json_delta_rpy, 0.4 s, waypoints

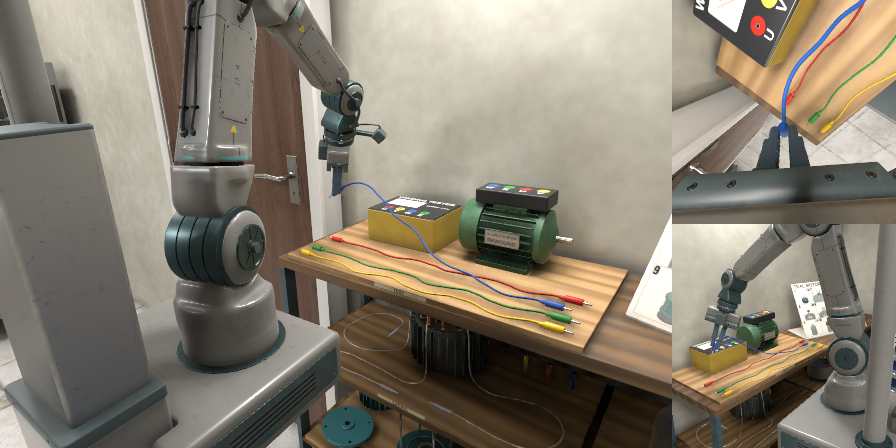R 499 119 166, 20 29 -94, -79 -51 -33, 10. Camera -292 -500 406, 74 59 -31, 61 -79 -6

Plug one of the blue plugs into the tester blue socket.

{"arm": {"position": {"x": 25.7, "y": -52.4, "z": 12.5}, "rotation": {"roll": -18.8, "pitch": -11.4, "yaw": 17.9}, "grip": 0.00}}
